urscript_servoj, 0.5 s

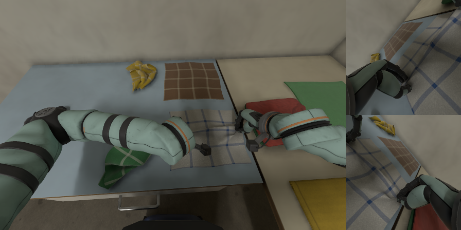R joints 40 70 -25 142 74 -101 92, 455 -218 161, 3 1 -100, 99 13 4, 0, tips 13 38 102, 18 43 105, 3 43 104. L joints 81 29 -68 123 86 -138 149, 445 -12 138, 1 0 -100, -100 1 -1, 14, tips 13 -29 103, 18 -54 104, 3 -58 104. Torso joints 127. Base. Head 0 38. Camera 227 -1 566, 58 0 -82, 0 -100 0
servoj([0.7047, 1.2164, -0.4404, 2.4795, 1.2889, -1.7590, 1.6026]) # right
rq_move(255) # right
set_thumb([0.013, 0.038, 0.102]) # right
set_index([0.018, 0.043, 0.105]) # right
set_middle([0.003, 0.043, 0.104]) # right
servoj([1.4160, 0.5100, -1.1943, 2.1497, 1.4951, -2.4072, 2.5978]) # left
rq_move(211) # left
set_thumb([0.013, -0.029, 0.103]) # left
set_index([0.018, -0.054, 0.104]) # left
set_middle([0.003, -0.058, 0.104]) # left
set_torso([0.127])
set_base([0.000, 0.000, 0.0000])
set_head([-0.0010, 0.6626])

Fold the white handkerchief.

servoj([0.7055, 1.2163, -0.4402, 2.4791, 1.2895, -1.7593, 1.6031]) # right
set_thumb([0.017, 0.063, 0.087]) # right
set_index([0.016, 0.024, 0.095]) # right
set_middle([0.004, 0.034, 0.100]) # right
servoj([1.4117, 0.5090, -1.1966, 2.1478, 1.4907, -2.4039, 2.5945]) # left
rq_move(157) # left
set_thumb([0.013, -0.016, 0.104]) # left
set_index([0.018, -0.060, 0.105]) # left
set_middle([0.003, -0.060, 0.105]) # left
set_base([0.000, 0.000, -0.0002])
set_head([0.0010, 0.6634])
